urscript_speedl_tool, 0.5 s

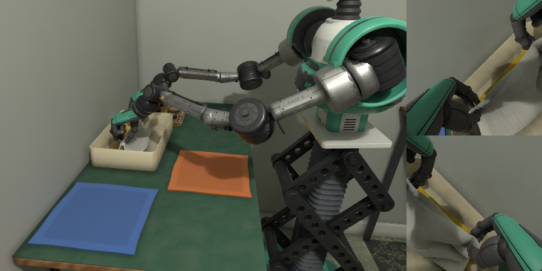R -230 481 1122, -10 99 3, -99 -9 -8, 2, tips 16 41 122, 24 59 125, 7 58 125, -10 43 56, -22 41 51. L -246 483 934, -10 99 0, 96 10 -25, 4, tips 16 -41 122, 23 -60 125, 6 -59 125, -10 -43 56, -22 -41 51. Base. Camera 557, 2 44 90, 100 -4 0

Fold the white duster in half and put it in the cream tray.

speedl(in_tool([-0.002, 0.027, 0.045, -0.08, -0.02, -0.01]), a=5) # right
rq_move(255) # right
set_thumb([0.000, 0.000, 0.000]) # right
set_index([0.000, 0.000, 0.000]) # right
set_middle([0.000, 0.000, 0.000]) # right
set_ring([0.000, 0.000, 0.000]) # right
set_little([0.000, 0.000, 0.000]) # right
speedl(in_tool([-0.005, -0.027, 0.044, 0.08, -0.02, 0.00]), a=5) # left
rq_move(255) # left
set_thumb([0.000, 0.000, 0.000]) # left
set_index([0.000, 0.000, 0.000]) # left
set_middle([0.000, 0.000, 0.000]) # left
set_ring([0.000, 0.000, 0.000]) # left
set_little([0.000, 0.000, 0.000]) # left
set_base([0.000, 0.000, 0.000])
